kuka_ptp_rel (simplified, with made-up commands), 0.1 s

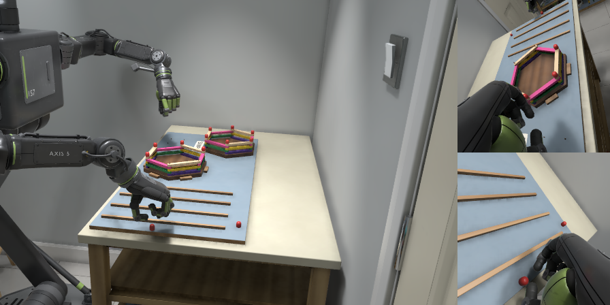R joints 61 61 -79 105 61 -44 20, 495 -233 38, 0 0 -100, 86 51 0, 9, tips 17 30 106, 18 64 108, 6 43 74, -10 40 66, -21 39 59. L joints 73 93 -81 111 117 -57 -52, 366 366 139, -1 0 -100, -50 87 0, 8, tips 18 -31 106, 18 -64 108, 6 -43 74, -10 -40 66, -21 -39 59. Torso joints 432. Base. Camera 760 -1135 557, -9 94 -34, 99 11 5

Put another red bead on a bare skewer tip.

R: GRIP(8.8)
L: GRIP(8.5)
